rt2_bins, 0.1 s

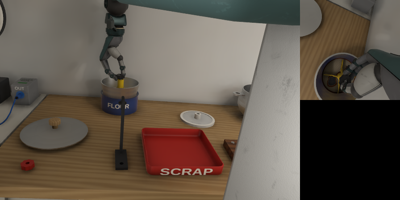R 633 48 131, -41 -43 -80, 57 57 -59, 15, tips 15 33 124, 24 63 126, 7 63 126. Camera -205 274 384, 86 -36 -37, -36 -93 9

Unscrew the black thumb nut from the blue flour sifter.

0 128 128 128 127 129 172 255 128 128 128 128 128 128 128 128 128
